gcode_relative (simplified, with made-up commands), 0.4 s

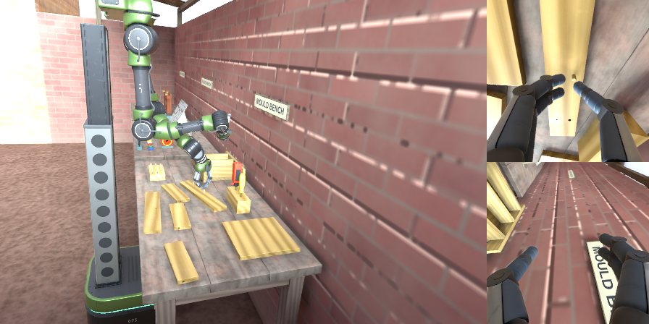R 512 -116 399, 44 90 1, 0 -1 100, 94, tips 0 -56 146, 12 55 147, -12 55 147. L 392 -122 64, 0 0 -100, 97 25 0, 13, tips 0 17 149, 12 -12 147, -12 -12 146. Base. Camera 14 -1670 745, 35 88 -31, 94 -34 8

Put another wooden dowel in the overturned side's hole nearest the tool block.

T1 G91 G1 X-0.7 Y0.8 Z0.4 A0.0 B0.0 C0.0 S94.6
T2 G91 G1 X-0.7 Y0.1 Z1.4 A0.0 B0.0 C0.0 S9.1
T2 M100 (thumb) 0.0 -4.2 -3.0
M100 (base) -0.1 -0.3 0.0
